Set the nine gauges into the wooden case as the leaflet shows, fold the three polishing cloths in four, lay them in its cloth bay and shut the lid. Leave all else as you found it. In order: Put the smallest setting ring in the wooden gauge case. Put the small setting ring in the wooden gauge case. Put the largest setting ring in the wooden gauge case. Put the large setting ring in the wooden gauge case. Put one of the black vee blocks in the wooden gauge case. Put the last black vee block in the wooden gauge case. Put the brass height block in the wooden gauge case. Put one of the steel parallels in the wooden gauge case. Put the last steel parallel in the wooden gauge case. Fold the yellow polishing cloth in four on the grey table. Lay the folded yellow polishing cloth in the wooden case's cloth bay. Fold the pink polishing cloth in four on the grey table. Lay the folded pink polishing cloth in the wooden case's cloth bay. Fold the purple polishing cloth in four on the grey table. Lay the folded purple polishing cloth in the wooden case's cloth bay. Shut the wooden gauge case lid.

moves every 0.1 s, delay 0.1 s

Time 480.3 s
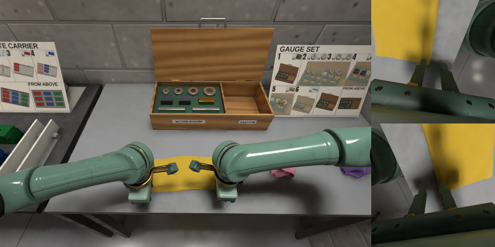C550 R526641296500600504502496600030e597568291 L469641297501600504499504400030e399589276 E500550

R517483509499513501500 L484485509499486500500
R518491511499517500500 L483493511499483500500
R518492511499518500500 L482494511499483500500
R518492511499517500500 L482494511499483500500
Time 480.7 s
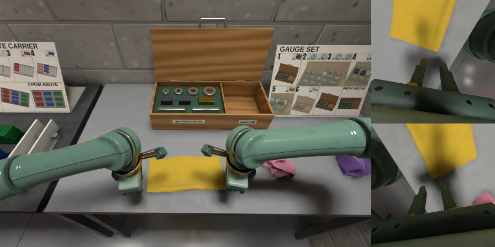C550 R533635300500600503523497597030e603563289 L462636302500600503521503402030e393584276 E500550

R518492511499517500500 L483494511499483500500e490494496
R518493511499517500500 L483494511499483500500
R518493511500517500500 L482495510499483500500
R518492511500517500500 L482495511500483500500
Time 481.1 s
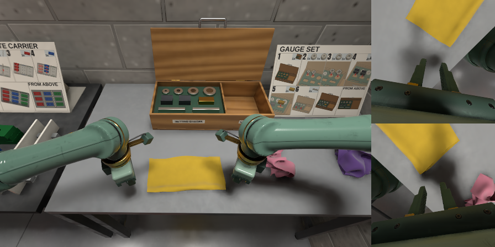C550 R541633305500600502546498589030e609559286 L455634306500600501544501410030e389581274 E500550

R517492510499517501500 L483494511500483500500
R518492511499517501500 L482494511499483500500
R518493511499517500500 L482495511499483500500
R518492511500517500500 L483495510499483500500
